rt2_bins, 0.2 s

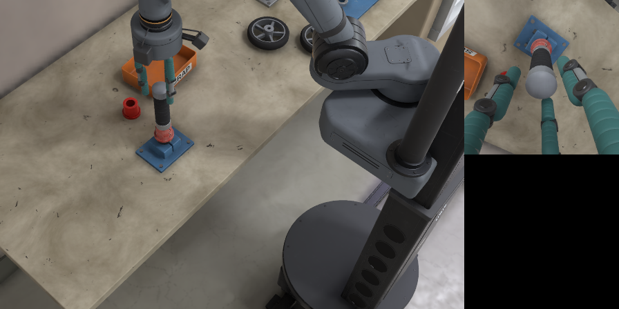R 455 344 1012, 0 0 -100, -98 22 0, 53. Base. Camera -220 959 2064, 35 -46 -82, -76 -65 4

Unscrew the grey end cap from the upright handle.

0 128 128 127 128 128 43 149 128 128 128
